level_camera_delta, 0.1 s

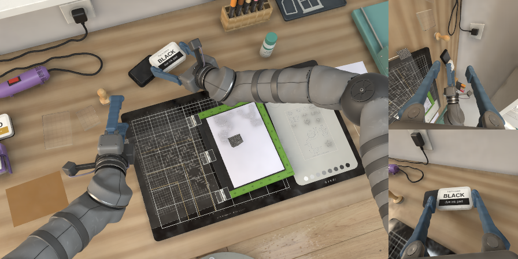R -43 969 516, -59 56 58, 70 0 71, 96. L -159 856 305, -4 50 86, -2 -86 50, 70. Camera 1768, 3 95 30, 100 -3 0

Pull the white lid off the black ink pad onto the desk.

R553507518500500500484 L500500500
